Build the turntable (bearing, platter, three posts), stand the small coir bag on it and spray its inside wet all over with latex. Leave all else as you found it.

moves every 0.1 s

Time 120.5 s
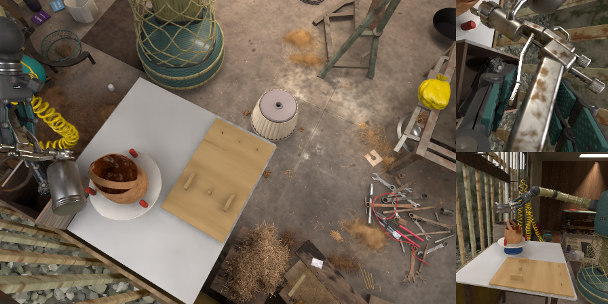C569 R368678329498559419457426448047e294643475

hold
hold
hold
hold
hold
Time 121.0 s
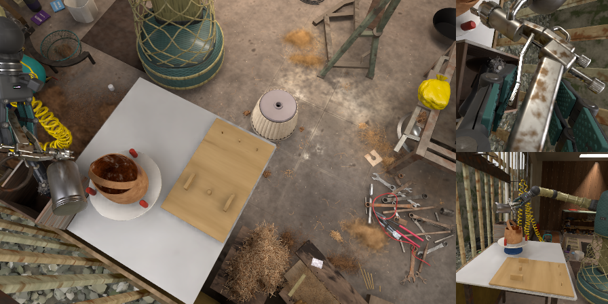C569 R368678329498558419457426448047e294643475

hold
hold
hold
hold
hold
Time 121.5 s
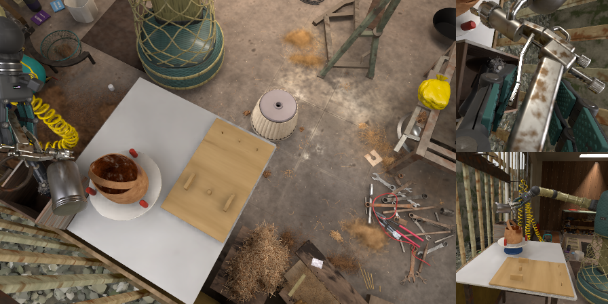C569 R368678329498559419457426448047e294643475

hold
hold
hold
hold
hold
